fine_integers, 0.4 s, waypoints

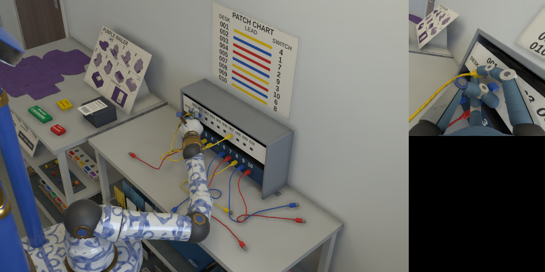R 644 392 191, 47 88 1, 88 -47 -2, 17, tips 0 27 97, 11 2 143, -12 2 143. Base. Camera -183 -1025 1291, 43 68 -59, 85 -53 0
64368,39165,19077,-15595,-9132,-15564,1690,0,2650,9665,1085,211,14254,-1162,203,14278,0,0,0

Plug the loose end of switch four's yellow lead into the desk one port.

63056,38984,18981,-15500,-9229,-15494,223,0,2706,9914,-323,151,13556,330,144,13549,40,11,-9
